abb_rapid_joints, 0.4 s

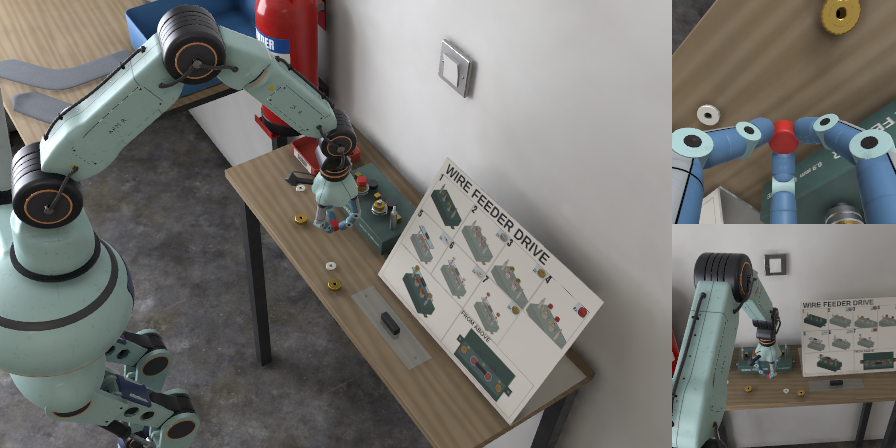R joints 12 37 97 2 38 -36, 498 -110 56, 0 -1 -100, 93 38 0, 16, tips 0 -17 146, 14 8 146, -13 7 146. Torso joints 269. Base. Camera -75 -1178 1361, 32 60 -73, 88 -47 1
MoveAbsJ [11.8,36.6,96.6,2.1,38.4,-35.5], vmax, fine, tool0;
g_MoveTo 16.0;
Set_thumb [0.0,-16.7,145.5];
Set_index [14.2,8.0,145.8];
Set_middle [-13.2,7.0,145.8];
Set_torso [269.2];
Set_base [0.0,0.0,0.0];

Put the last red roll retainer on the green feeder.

MoveAbsJ [11.2,40.5,76.3,1.5,55.0,-34.2], vmax, fine, tool0;
g_MoveTo 1.4;
Set_thumb [0.0,-3.4,138.6];
Set_index [-2.7,-1.2,135.4];
Set_middle [3.6,-1.7,135.5];
